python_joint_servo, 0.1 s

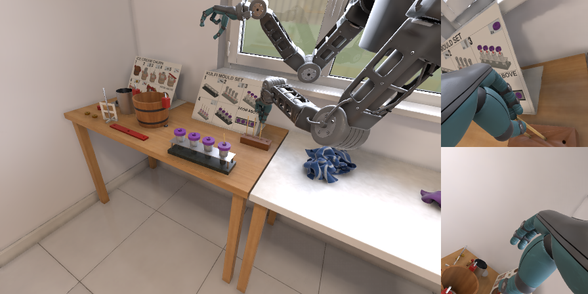R joints 19 18 -6 119 4 -64 18, 631 -263 497, 59 -2 -80, 80 -4 59, 60, tips 15 9 124, 24 84 126, 7 84 125, -10 40 66. L joints 16 0 -62 85 21 -52 -11, 336 -210 146, 2 -9 -100, -33 94 -9, 8, tips 15 -26 124, 21 -49 123, 6 -49 125, -10 -41 59. Torso joints 547. Base. Camera 320 739 562, 18 -82 -54, -97 -26 6
right.servo_j([0.332, 0.322, -0.109, 2.081, 0.062, -1.113, 0.315])
right.gripper.move(0.060)
right.move_thumb(0.015, 0.009, 0.124)
right.move_index(0.024, 0.084, 0.126)
right.move_middle(0.007, 0.084, 0.125)
right.move_ring(-0.010, 0.040, 0.066)
left.servo_j([0.275, -0.006, -1.091, 1.492, 0.371, -0.901, -0.185])
left.gripper.move(0.008)
left.move_thumb(0.015, -0.026, 0.124)
left.move_index(0.021, -0.049, 0.123)
left.move_middle(0.006, -0.049, 0.125)
left.move_ring(-0.010, -0.041, 0.059)
torso.move(0.547)
base.move(0.000, 0.000, 0.000)

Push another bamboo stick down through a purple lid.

right.gripper.move(0.059)
right.move_thumb(0.015, 0.010, 0.124)
left.servo_j([0.266, 0.006, -1.092, 1.488, 0.373, -0.879, -0.192])
left.gripper.move(0.009)
left.move_thumb(0.015, -0.025, 0.124)
left.move_index(0.021, -0.050, 0.123)
left.move_ring(-0.010, -0.041, 0.060)
base.move(0.000, 0.000, -0.001)
